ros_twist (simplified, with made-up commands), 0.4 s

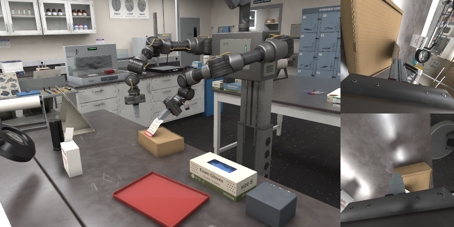R 647 -283 147, 2 14 -99, -99 15 0, 0. L 599 -123 154, 81 -13 -57, 57 -9 82, 0. Base. Camera 1432 990 582, -60 -75 -28, -77 64 -4

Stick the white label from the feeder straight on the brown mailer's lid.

right_twist: {linear: {x: 0.028, y: 0.211, z: -0.029}, angular: {x: -0.01, y: 0.02, z: 0.00}}
right_gripper: {position: 0.000}
left_twist: {linear: {x: -0.053, y: 0.009, z: -0.079}, angular: {x: 0.00, y: 0.00, z: 0.00}}
left_gripper: {position: 0.000}
cmd_vel: {linear: {x: 0.000, y: 0.000}, angular: {z: 0.000}}
